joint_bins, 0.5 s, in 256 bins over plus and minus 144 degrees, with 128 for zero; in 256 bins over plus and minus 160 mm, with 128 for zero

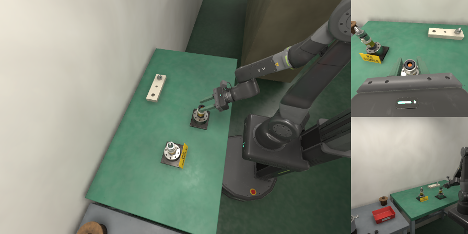R joints 27 17 126 105 37 45, 433 -30 1000, 81 23 -54, 27 -96 0, 39. Torso joints 466. Base. Camera 416 417 1683, 17 -45 -88, -96 -26 -6

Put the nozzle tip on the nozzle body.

128 127 127 127 128 129 126 128 128 128 128
